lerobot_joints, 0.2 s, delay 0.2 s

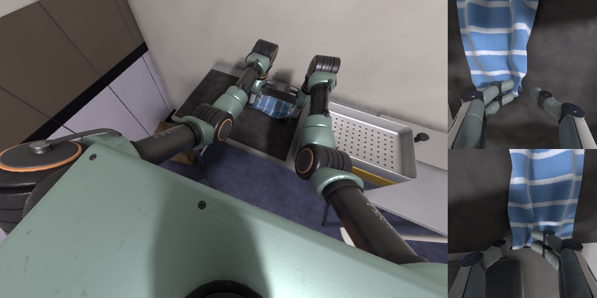R joints 52 -15 53 -10 -103 13, 654 -102 851, 5 0 -100, 100 -8 5, 27, tips 0 -23 146, 12 22 146, -12 21 146. L joints 54 -16 49 -10 -100 6, 661 88 852, 5 0 -100, -100 7 -5, 27, tips 0 22 145, 12 -22 146, -12 -22 146. Torso joints 652. Base. Camera 114 23 1393, 42 17 -89, 37 -93 0
{"right_j1.pos": 51.6, "right_j2.pos": -14.8, "right_j3.pos": 53.1, "right_j4.pos": -10.0, "right_j5.pos": -102.5, "right_j6.pos": 13.4, "right_grip.pos": 21, "right_thumb_x.pos": 0.0, "right_thumb_y.pos": -22.5, "right_thumb_z.pos": 145.6, "right_index_x.pos": 11.5, "right_index_y.pos": 21.6, "right_index_z.pos": 146.4, "right_middle_x.pos": -11.5, "right_middle_y.pos": 21.2, "right_middle_z.pos": 146.5, "left_j1.pos": 54.0, "left_j2.pos": -15.6, "left_j3.pos": 48.8, "left_j4.pos": -9.7, "left_j5.pos": -100.4, "left_j6.pos": 6.5, "left_grip.pos": 21, "left_thumb_x.pos": 0.0, "left_thumb_y.pos": 22.0, "left_thumb_z.pos": 145.3, "left_index_x.pos": 11.5, "left_index_y.pos": -21.8, "left_index_z.pos": 146.4, "left_middle_x.pos": -11.5, "left_middle_y.pos": -21.5, "left_middle_z.pos": 146.5, "t1.pos": 651.6, "forward.pos": 0.0, "left.pos": 0.0, "turn_left.pos": 0.0}

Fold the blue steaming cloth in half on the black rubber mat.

{"right_j1.pos": 51.1, "right_j2.pos": -14.9, "right_j3.pos": 56.1, "right_j4.pos": -9.9, "right_j5.pos": -105.7, "right_j6.pos": 13.0, "right_grip.pos": 21, "right_thumb_x.pos": 0.0, "right_thumb_y.pos": -22.6, "right_thumb_z.pos": 145.5, "right_index_x.pos": 11.5, "right_index_y.pos": 21.3, "right_index_z.pos": 146.5, "right_middle_x.pos": -11.5, "right_middle_y.pos": 21.2, "right_middle_z.pos": 146.5, "left_j1.pos": 53.5, "left_j2.pos": -15.8, "left_j3.pos": 51.5, "left_j4.pos": -10.0, "left_j5.pos": -103.6, "left_j6.pos": 6.3, "left_grip.pos": 21, "left_thumb_x.pos": 0.0, "left_thumb_y.pos": 22.0, "left_thumb_z.pos": 145.3, "left_index_x.pos": 11.5, "left_index_y.pos": -22.0, "left_index_z.pos": 146.7, "left_middle_x.pos": -11.5, "left_middle_y.pos": -21.8, "left_middle_z.pos": 146.8, "t1.pos": 651.6, "forward.pos": 0.0, "left.pos": 0.0, "turn_left.pos": 0.0}
